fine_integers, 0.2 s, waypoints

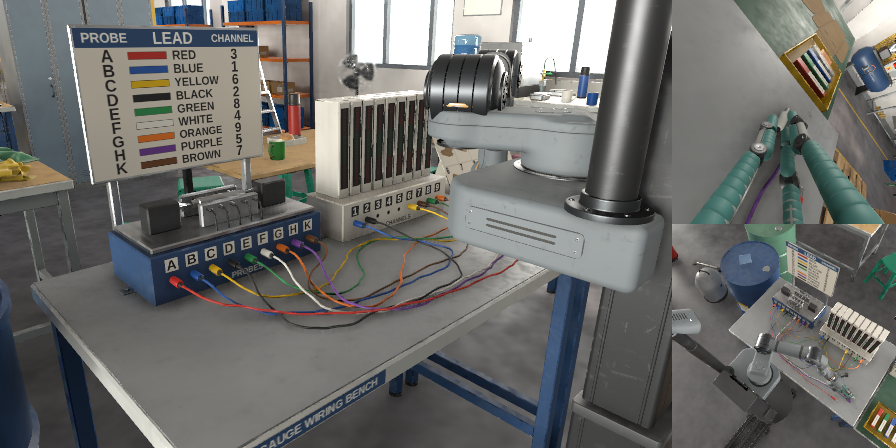R 353 -514 21, 4 -81 -58, 3 -58 81, 18. Base. Camera -257 768 480, 69 -65 -33, -69 -73 0
35257,-51375,2105,21938,614,274,1790,0,0,0

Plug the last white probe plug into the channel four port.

35220,-51405,3356,21960,591,252,0,2,0,0
